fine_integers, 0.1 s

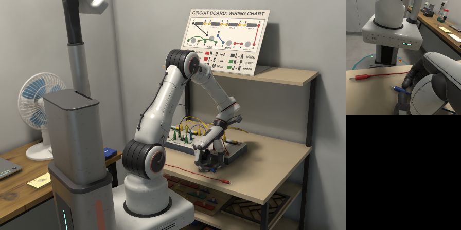R 435 75 747, -12 -33 -93, -94 33 0, 1, tips 25 49 154, 26 82 156, 9 61 105, -14 57 94, -30 56 85. Camera -537 -967 1519, 56 75 -34, 79 -61 -5
43524,7467,74705,16325,-23123,3003,143,2489,4923,15388,2556,8250,15620,906,6142,10484,-1410,5748,9357,-2995,5565,8514

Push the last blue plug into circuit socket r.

43517,7408,74429,16306,-23094,2990,25,2398,5128,15484,2556,7849,15719,894,6136,10568,-1417,5754,9377,-2984,5540,8486
